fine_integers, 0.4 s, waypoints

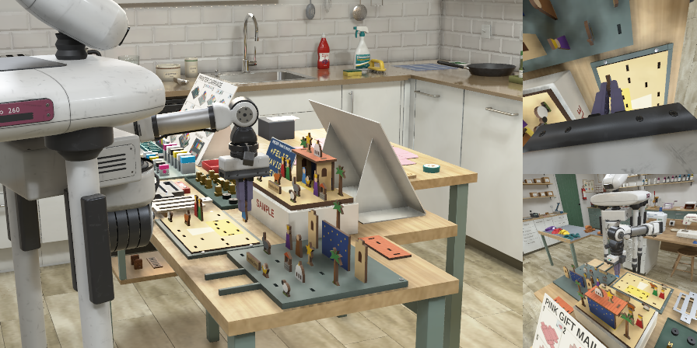R 658 198 953, -1 -1 -100, -97 25 0, 5. Base. Camera -355 -1253 1483, 57 78 -25, 81 -59 -1
65763,19797,95292,19171,-24774,55,532,0,0,0

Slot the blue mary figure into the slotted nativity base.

67148,31532,93942,19204,-24807,4,29,9,-12,2
